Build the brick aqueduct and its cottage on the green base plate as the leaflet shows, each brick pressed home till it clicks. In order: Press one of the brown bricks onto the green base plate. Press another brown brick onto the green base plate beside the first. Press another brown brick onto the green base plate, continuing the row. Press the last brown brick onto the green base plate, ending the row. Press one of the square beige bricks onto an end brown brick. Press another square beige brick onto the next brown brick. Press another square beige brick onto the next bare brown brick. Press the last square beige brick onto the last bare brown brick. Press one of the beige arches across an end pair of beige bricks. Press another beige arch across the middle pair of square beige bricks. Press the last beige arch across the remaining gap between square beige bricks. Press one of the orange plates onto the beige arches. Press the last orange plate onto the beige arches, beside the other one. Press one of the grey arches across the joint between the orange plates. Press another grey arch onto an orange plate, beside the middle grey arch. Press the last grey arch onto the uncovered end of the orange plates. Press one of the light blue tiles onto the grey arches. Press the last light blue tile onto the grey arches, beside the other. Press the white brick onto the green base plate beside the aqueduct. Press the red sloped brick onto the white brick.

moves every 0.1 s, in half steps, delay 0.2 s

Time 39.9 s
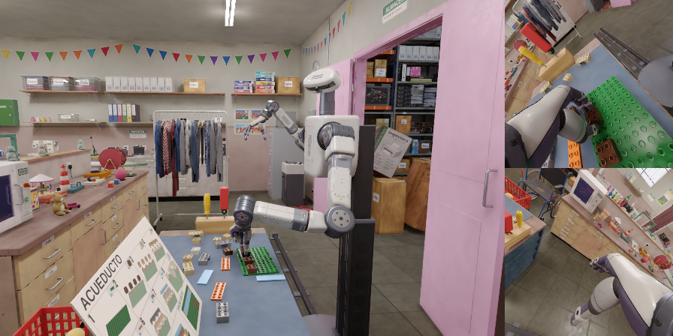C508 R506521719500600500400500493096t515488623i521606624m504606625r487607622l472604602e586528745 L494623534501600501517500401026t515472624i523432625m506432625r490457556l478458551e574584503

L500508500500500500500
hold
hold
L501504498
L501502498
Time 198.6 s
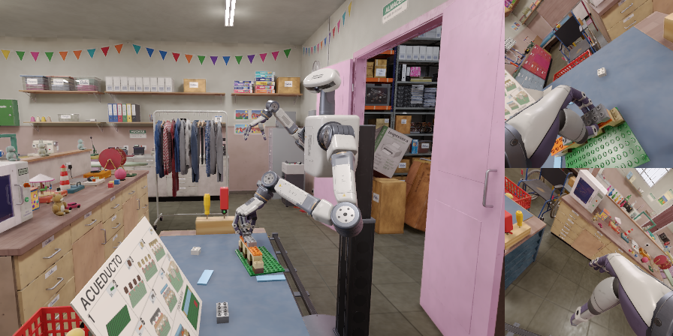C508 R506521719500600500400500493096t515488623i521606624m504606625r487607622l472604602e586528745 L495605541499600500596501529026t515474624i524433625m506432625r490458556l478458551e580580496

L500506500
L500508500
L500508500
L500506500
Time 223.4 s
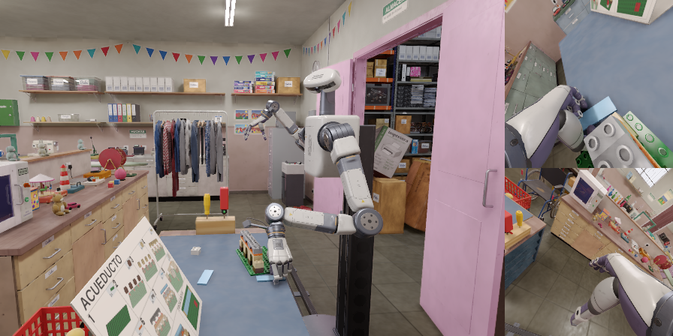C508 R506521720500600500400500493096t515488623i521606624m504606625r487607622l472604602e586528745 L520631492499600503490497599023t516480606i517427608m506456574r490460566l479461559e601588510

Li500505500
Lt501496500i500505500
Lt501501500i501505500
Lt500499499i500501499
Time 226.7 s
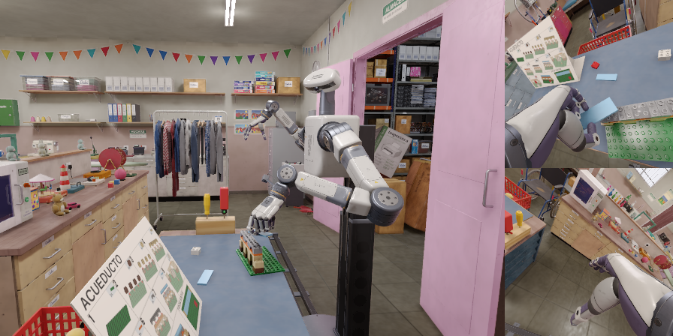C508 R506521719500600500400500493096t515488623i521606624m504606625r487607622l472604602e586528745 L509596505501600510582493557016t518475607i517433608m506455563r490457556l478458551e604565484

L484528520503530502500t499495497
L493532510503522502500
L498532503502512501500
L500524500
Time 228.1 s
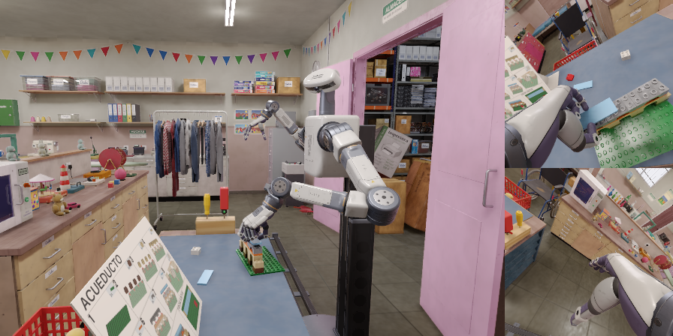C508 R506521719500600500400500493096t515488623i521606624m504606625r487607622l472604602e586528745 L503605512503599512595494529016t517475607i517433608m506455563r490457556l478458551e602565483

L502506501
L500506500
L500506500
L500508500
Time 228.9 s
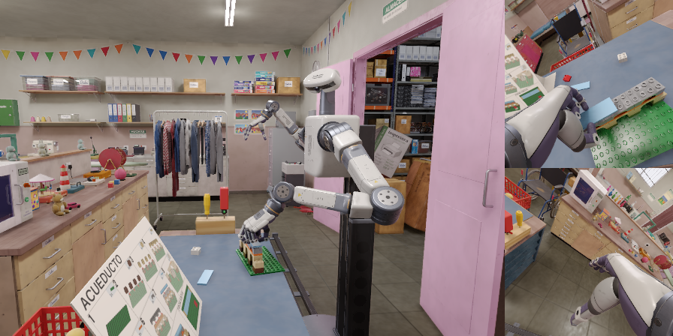C508 R506521720500600500400500493096t515488623i521606624m504606625r487607622l472604602e586528745 L503608512499599516596496526016t517475607i517433608m506455563r490457556l478458551e606565484

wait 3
L503506499
L503502499
L503502499
L504502501
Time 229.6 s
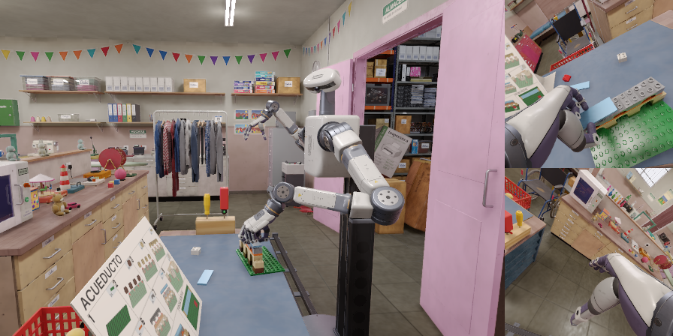C508 R506521719500600500400500493096t515488623i521606624m504606625r487607622l472604602e586528745 L503608513500599517596496526016t517475607i517433608m506455563r490457556l478458551e606565484

L504504501
hold
L500508500
hold
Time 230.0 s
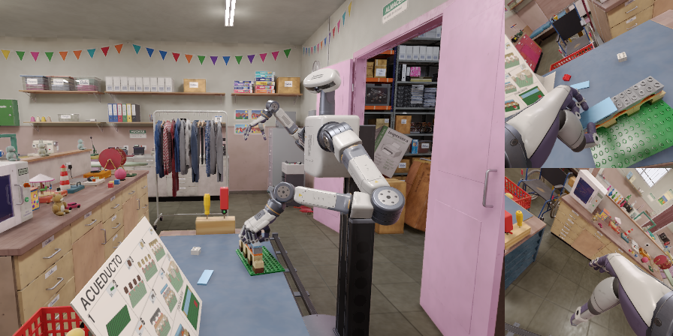C508 R506521719500600500400500493096t515488623i521606624m504606625r487607622l472604602e586528745 L504608513500599517596496526016t517475607i517433608m506455563r490457556l478458551e606565484

L500508500t498495498
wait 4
L501504498t499497499i501505499
L501502498t500499500i500501500
L500500500t500502500i500498500
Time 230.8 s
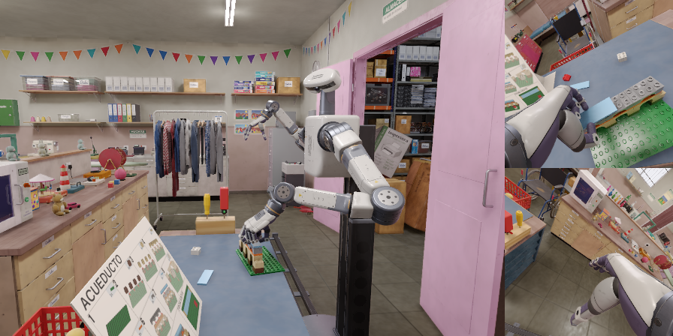C508 R506521720500600500400500493096t515488623i521606624m504606625r487607622l472604602e586528745 L504608513500599517596496527016t517475607i517433608m506455563r490457556l478458551e606565484

Lt499505500i499496500
L500492500t499506501i499495500
L500482500t500496500i500507500m500501511r500503510l501503509
L501486503496500499500t501487499i501512500e492490490
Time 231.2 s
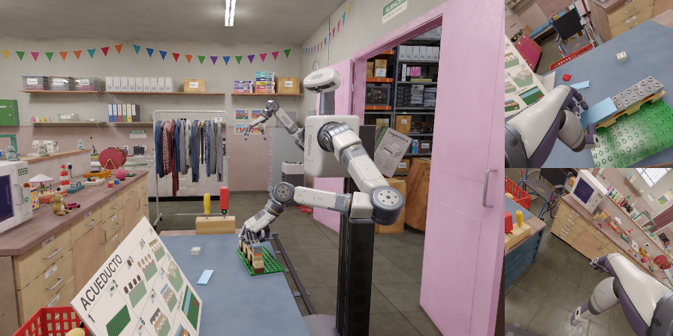C508 R506521719500600500400500493096t515488623i521606624m504606625r487607622l472604602e586528745 L504608513500599517596495527021t516478607i517430608m506455563r490457556l478458551e606565484

L501496506491500499500
L501500506489500498500t501491499r500500503
L499500504489500498500
L499502504489498498500t500501500
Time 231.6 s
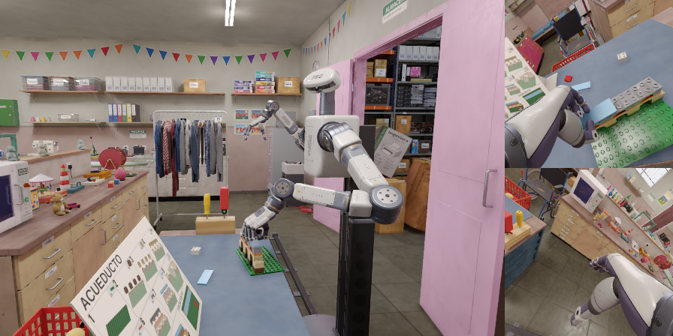C508 R506521719500600500400500493096t515488623i521606624m504606625r487607622l472604602e586528745 L504606513501599513596496527005t517468606i518440608m506457573r490460565l479461560e605564483

L501502506489498498500t500503498i501506497m500500499r500500499l500499499
L501502506489498498500t500502500i500501500m500500501r500501500
L501502506489500498500t500498499i500502499r500501500
L501504503t501492498i501505498m500500498r500500498l500500498
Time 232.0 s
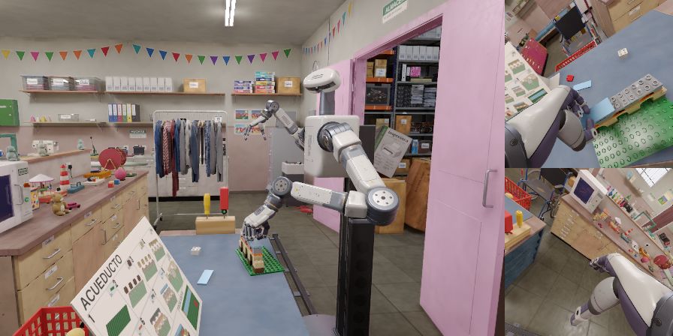C508 R506521719500600500400500493096t515488623i521606624m504606625r487607622l472604602e586528745 L504606514502600505596496528002t517467605i519444607m506457573r490460566l479461559e602565483

L500510500t500499500i500501500m500499500r500499500l500500501
L500520500t500497499i500502499m500500498r500499499l500500499
L500528500t499501502i499496502m500500502r500500502l500500501
L502538501i499494504r500500501
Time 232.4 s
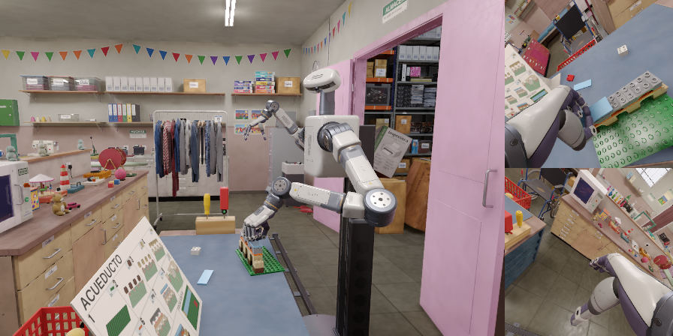C508 R506521719500600500400500493096t515488623i521606624m504606625r487607622l472604602e586528745 L504607514503600501596497528000t518463605i519447605m506456573r490460565l479461559e601566484

L503548502t500502503i498492505
L504548501t501503504i498491507
Lt501504506i498490508
Lt501505506i498491508
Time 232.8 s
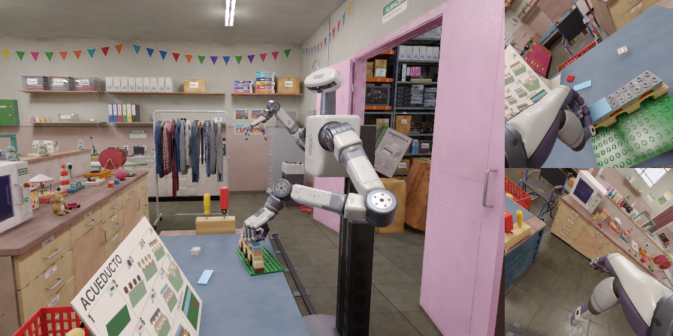C508 R507521720499600500400499493096t515488623i521606624m504606625r487607622l472604602e586528745 L504609514501600501596499528000t517461602i520447602m506457574r490460566l478461559e602567485

Lt501502504i498495506m500500499r500500499
Lt501500502i499497504m500500497r500500497l501500497
hold
Lt501501503i499497505m500500497r500500497
Lt501500503i499498505m500500497r500500497l500500498
Lm500500497l500500498
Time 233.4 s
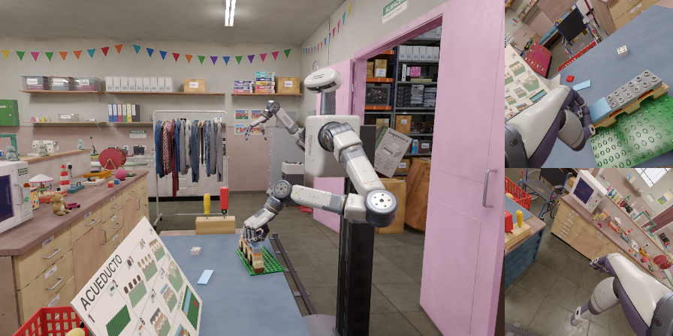C508 R507521720500600500400500493096t515488623i521606624m504606625r487607622l472604602e586528745 L503609514500600501596499528000t517460601i520447601m506456572r490460563l479461557e602568485

L503528499i499498504
L501494498500500493500t501502504i499497504m500500501r500500501l501500501
L491466496500502493500t500511505i497488506m500500502r500500503l500500503
L469462486499506497500t499520504i497481505r500500504l500500504
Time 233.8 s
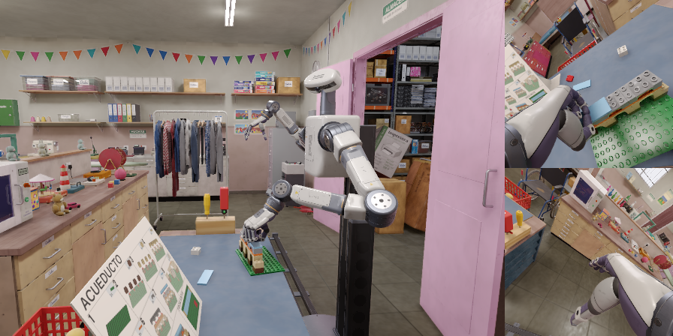C508 R507521720500600500400500493096t515488623i521606624m504606625r487607622l472604602e586528745 L504609515501600501596498528000t517460602i520447602m507456569r490460561l479460555e602568485

L451478476500512500500i498482502m500500502l500500504
L432498465499518502500m500500504r500500502l500500502
L415508458499520502500t500504500
L406512453500522500500
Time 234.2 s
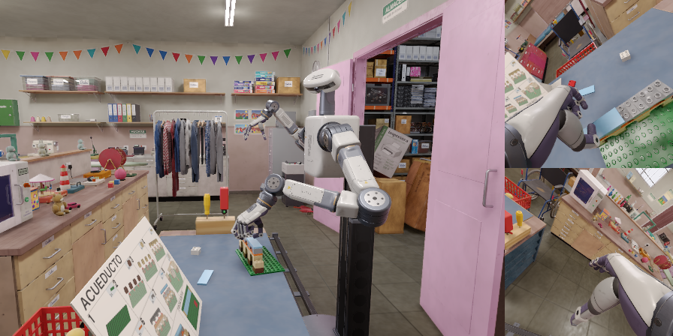C508 R506521719500600500400500493096t515488623i521606624m504606625r487607622l472604602e586528745 L496604511504600501597496522022t517478607i517427608m507457571r491460565l479461559e595565482

L406514453502522501500
L411518456501520503500
L421524460501518503500
L433534466499518502500
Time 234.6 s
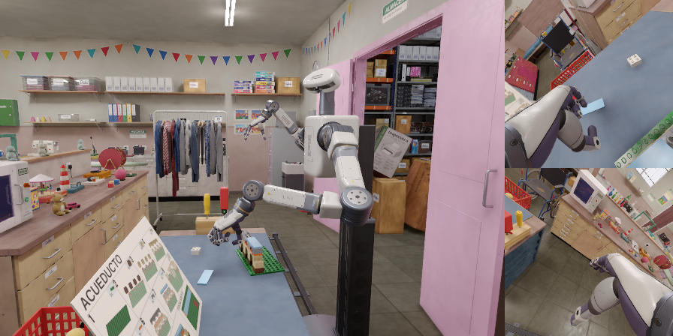C508 R506521719500600500400500493096t515488623i521606624m504606625r487607622l472604602e586528745 L477606501504600501600496506025t517481607i517425607m507456574r491460565l479461559e581564481

L446546473499516502500
L464556482499514502500
L480556491501512503500
L492546497502508501500
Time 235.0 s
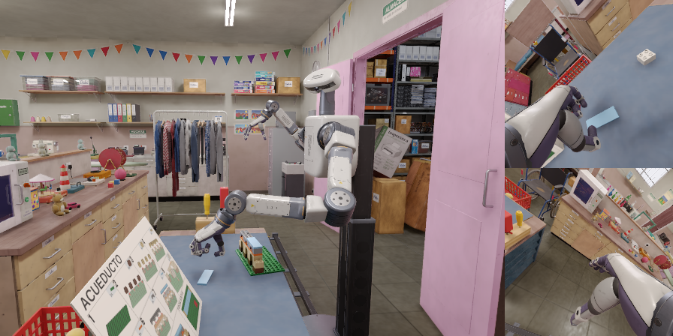C508 R506521719500600500400500493096t515488623i521606624m504606625r487607622l472604602e586528745 L463614494503600500600497494025t517481607i517425607m507456574r491460565l479461559e569566484

L498532499500504500500
L500516500
hold
L500500500
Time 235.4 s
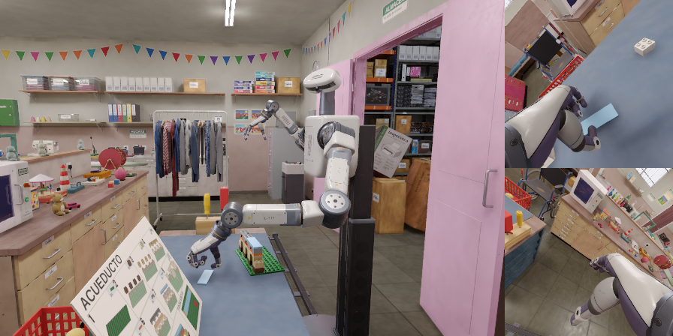C508 R506521719500600500400500493096t515488623i521606624m504606625r487607622l472604602e586528745 L462623493503600500599497488025t517481607i517425607m507456574r491460565l479461559e566569487

hold
L500504500
L498516499
L497528501499500502500
L497532501
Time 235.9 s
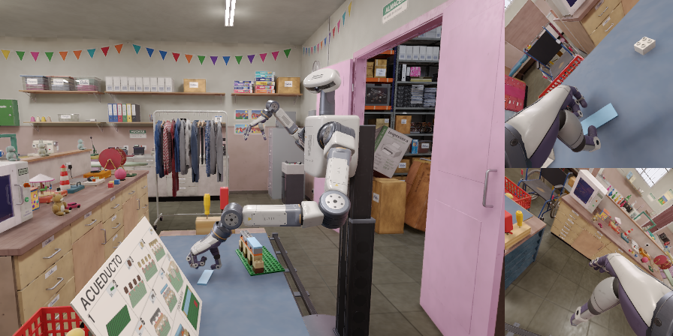C508 R506521719500600500400500493096t515488623i521606624m504606625r487607622l472604602e586528745 L461624493503600500599497489025t517481607i517425607m507456574r491460565l479461559e566569487

L499532502
L500528500
L500520500
hold
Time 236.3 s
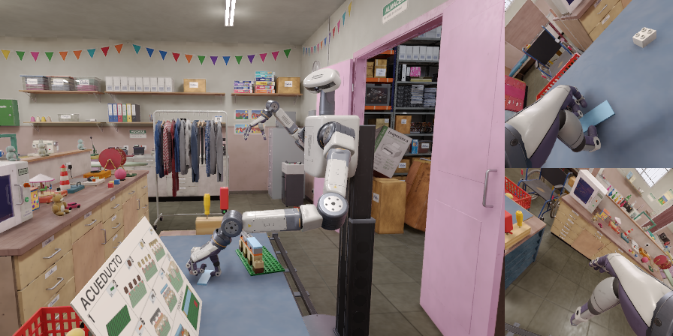C508 R506521719500600500400500493096t515488623i521606624m504606625r487607622l472604602e586528745 L461630494502600500599498488025t517481607i517425607m507456574r491460565l479461559e565571489

Li499500501
Lt500498500i500502501
L500504500t500496500i500504501
Li500505501
hold
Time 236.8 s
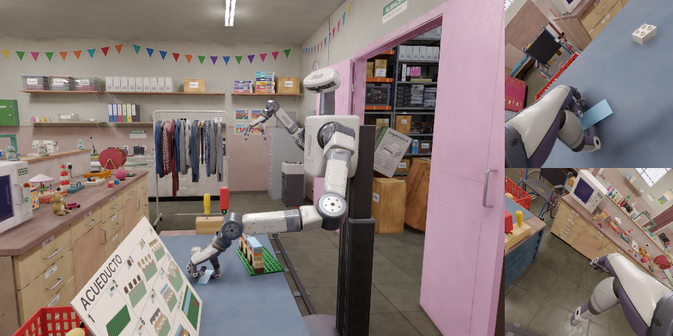C508 R506521719500600500400500493096t515488623i521606624m504606625r487607622l472604602e586528745 L461632494502600500599498489024t517480607i516426607m507456574r491460565l479461559e565572490

Lt500497499i500505500
Li500505500
Li501505500
L503504499t500498500i500501500
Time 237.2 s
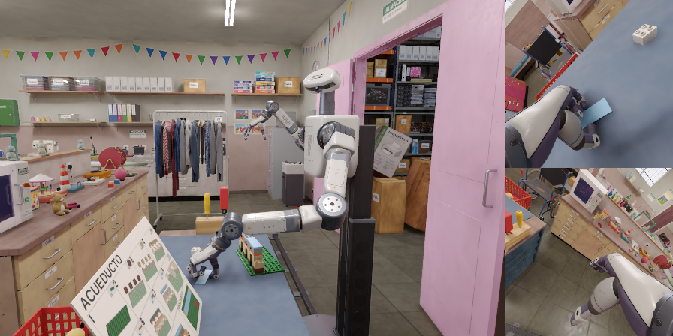C508 R506521719500600500400500493096t515488623i521606624m504606625r487607622l472604602e586528745 L461632494502600500599498489018t517476606i517430608m507456574r491460565l479461559e565572490

Lt500501500i500502500
Lt500498499i500504498m500500497r499500498l500500498
Lt500496499i501506498r500500497
Lm500500497l501500497
Lt501494499i501506499m500500497r500500497
Lm500500497r500500497l501499498
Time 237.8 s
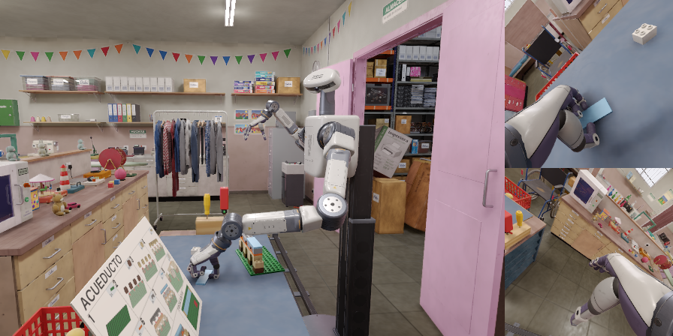C508 R506521719500600500400500493096t515488623i521606624m504606625r487607622l472604602e586528745 L461632493502600500599498489016t517475606i517432607m507456572r490460564l478461558e565572490

Li501507498m500500497l500500498
Lm500500497r500500497l500500498
L500492500
L502476501500498500500m500500497r500499497l500499498
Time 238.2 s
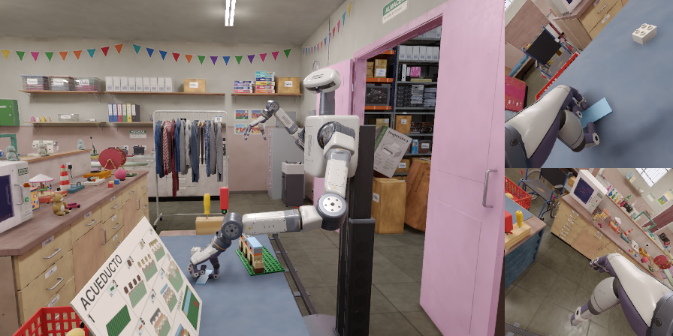C508 R506521719500600500400500493096t515488623i521606624m504606625r487607622l472604602e586528745 L461632493502600500599498489015t517475606i517432607m507456569r490460561l479460555e565572490

L509460511500494500500
L524452529501490498500i501506498m500500497l500499498
L539450549504486498500
L550448566506482499500t500494497m500499498r499499499l500499498
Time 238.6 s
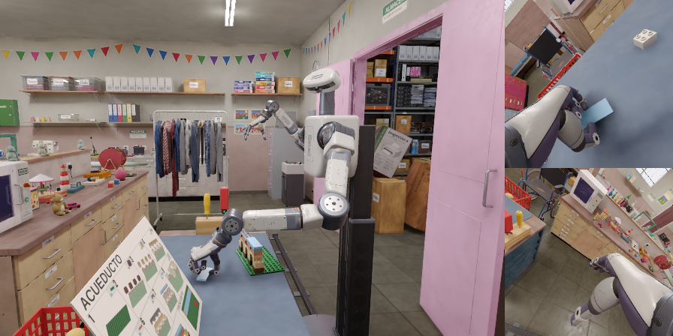C508 R506521719500600500400500493096t515488623i521606624m504606625r487607622l472604602e586528745 L462627494502600500600498490015t517475607i517433607m507456565r491459558l479459553e566571489

L555450572504480498500
L557450573504480498500
L555450572505482496500r500498499
L556450574505482496500
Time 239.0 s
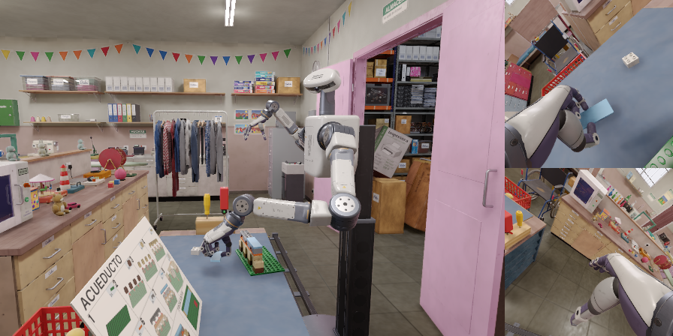C508 R506521719500600500400500493096t515488623i521606624m504606625r487607622l472604602e586528745 L472616507503600503600497503016t517475607i517432608m507455563r490459556l478458551e575571487

L556450574504482498500
L557450573506480499500
L553458568505482496500
L549470563505484496500
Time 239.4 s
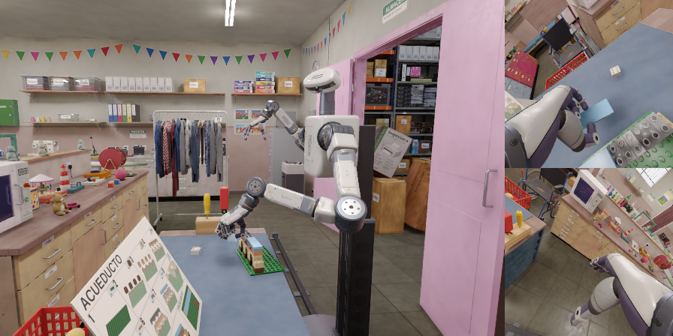C508 R506521719500600500400500493096t515488623i521606624m504606625r487607622l472604602e586528745 L484605523503600506599496517016t517474607i517432608m507455563r490457556l478458551e580574489

L538490550504488498500
L526514537502490497500
L514526522501494498500
L506530509
